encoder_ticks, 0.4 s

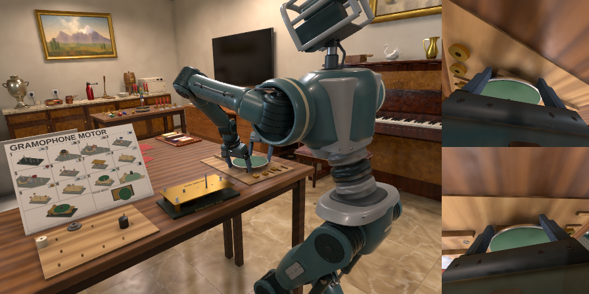R joints 89 41 -109 93 -75 58 -55, 467 -136 826, -7 32 -94, -98 -19 1, 96. L joints 109 16 -135 103 106 -29 173, 435 20 829, 7 -33 -94, 98 20 0, 96. Torso joints 363. Base. Camera -441 803 1272, 76 -59 -28, -63 -78 -6
3058,2512,803,3111,1195,2709,1421,96,3283,2234,510,3215,3253,1720,4017,96,363,0,0,2048

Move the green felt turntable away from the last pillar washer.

3051,2508,803,3107,1195,2702,1416,96,3277,2231,509,3211,3247,1728,4019,96,363,0,0,2048
